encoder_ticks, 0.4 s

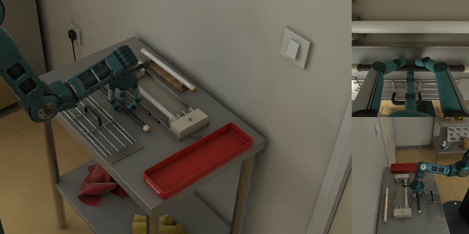R joints 20 13 91 35 -84 120, 481 -81 20, 0 0 -100, -73 -68 0, 24, tips 0 -22 154, 19 11 153, -16 9 157. Torso joints 714. Base. Camera -585 -931 1228, 63 38 -68, 55 -83 4
2278,2195,3078,2448,1091,3408,24,0,-22,154,19,11,153,-16,9,157,714,0,0,2048

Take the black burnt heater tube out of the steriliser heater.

2277,2201,3127,2444,1046,3440,53,0,-32,152,30,17,152,-30,17,152,714,0,0,2048
